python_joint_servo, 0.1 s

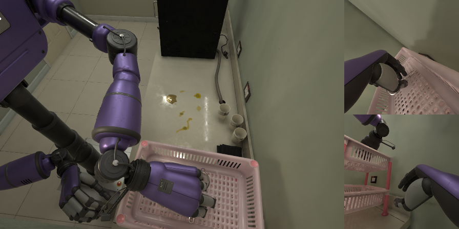R joints -26 13 -36 111 -104 -73 131, 499 -307 164, 87 -22 -45, 22 -63 74, 50, tips 26 44 218, 37 120 220, 7 120 219, -22 121 213, -48 125 191. L joints 77 -13 -93 64 17 -79 74, 891 -235 344, 40 18 -90, -91 19 -37, 15, tips 27 -62 218, 42 -104 219, 10 -103 219, -17 -73 105, -38 -71 95. Torso joints 749. Camera 837 -336 1031, -13 54 -83, 98 21 -1
right.servo_j([-0.460, 0.234, -0.627, 1.939, -1.813, -1.282, 2.278])
right.gripper.move(0.050)
right.move_thumb(0.026, 0.044, 0.218)
right.move_index(0.037, 0.120, 0.220)
right.move_middle(0.007, 0.120, 0.219)
right.move_ring(-0.022, 0.121, 0.213)
right.move_little(-0.048, 0.125, 0.191)
left.servo_j([1.349, -0.226, -1.615, 1.123, 0.300, -1.377, 1.283])
left.gripper.move(0.015)
left.move_thumb(0.027, -0.062, 0.218)
left.move_index(0.042, -0.104, 0.219)
left.move_middle(0.010, -0.103, 0.219)
left.move_ring(-0.017, -0.073, 0.105)
left.move_little(-0.038, -0.071, 0.095)
torso.move(0.749)

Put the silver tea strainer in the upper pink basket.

right.move_index(0.037, 0.120, 0.219)
left.servo_j([1.350, -0.227, -1.614, 1.121, 0.300, -1.377, 1.282])
left.move_thumb(0.027, -0.061, 0.218)
left.move_index(0.042, -0.105, 0.219)
left.move_middle(0.010, -0.104, 0.219)
left.move_ring(-0.018, -0.072, 0.105)
left.move_little(-0.037, -0.070, 0.095)
